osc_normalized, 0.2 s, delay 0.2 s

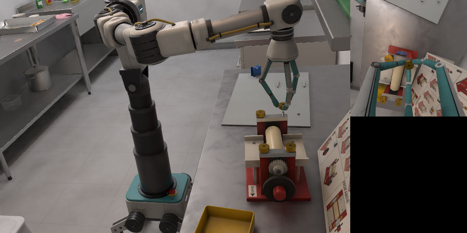R 606 -407 193, 0 1 -100, 98 -21 0, 21, tips 0 -15 199, 16 9 199, -15 9 199. Base. Camera 590 -1459 727, -26 85 -46, 97 22 -13

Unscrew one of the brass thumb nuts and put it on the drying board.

[-0.153, 0.215, -0.070, 0.003, 0.001, -0.363, 0.93, 0.000, 0.000, 0.000, 0.000, 0.000, 0.000, 0.000, 0.000, 0.000, 0.000, 0.000, 0.000]
